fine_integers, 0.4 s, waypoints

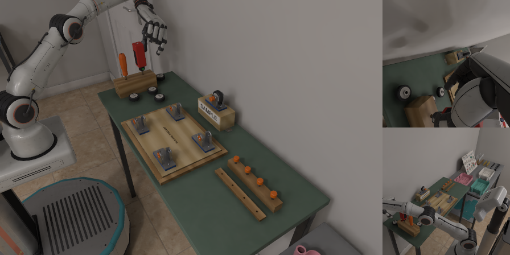R 670 145 168, -39 -21 -89, 44 -90 2, 37, tips 21 25 176, 22 106 178, 8 62 105, -14 57 93, -30 55 84. Base. Camera 202 -1008 665, 39 68 -62, 85 -52 -3
67021,14467,16763,28678,6637,-6705,3737,2149,2545,17642,2155,10623,17773,842,6202,10474,-1369,5707,9290,-2986,5538,8398,0,0,0

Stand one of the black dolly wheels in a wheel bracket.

68714,15367,8373,24309,11093,-9586,4009,2137,2421,17638,2174,10940,17768,891,6207,10566,-1397,5712,9429,-3005,5571,8514,0,1,0
